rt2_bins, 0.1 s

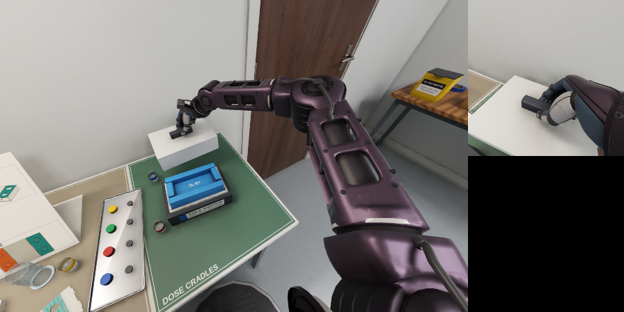R 634 33 186, -11 45 -89, 97 24 0, 13, tips 12 27 104, 20 52 105, 4 52 105, -8 34 50, -18 33 45. Base. Camera 131 -23 550, 66 -18 -73, -26 -96 0

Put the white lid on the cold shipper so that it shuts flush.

0 112 126 134 127 128 125 254 128 128 128 128 128 128 128 128 128 128 129 127 128 129 128 128 128 128
